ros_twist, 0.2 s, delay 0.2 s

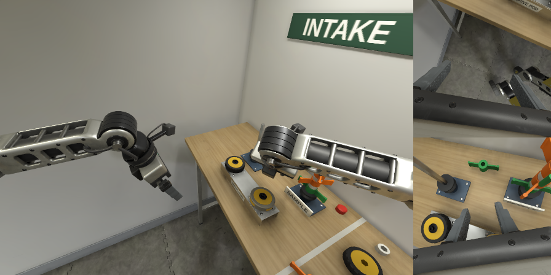R 513 -69 960, 53 -18 -83, -33 -94 -1, 46. L 375 218 962, 26 -22 -94, -64 -77 0, 110. Base. Camera 123 26 1339, 76 24 -61, 30 -95 0

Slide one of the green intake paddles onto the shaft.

right_twist: {linear: {x: -0.161, y: -0.186, z: 0.008}, angular: {x: 0.10, y: 0.22, z: 0.02}}
right_gripper: {position: 0.046}
left_twist: {linear: {x: 0.000, y: 0.000, z: 0.000}, angular: {x: 0.00, y: 0.00, z: 0.00}}
left_gripper: {position: 0.110}
cmd_vel: {linear: {x: 0.000, y: 0.000}, angular: {z: 0.00}}
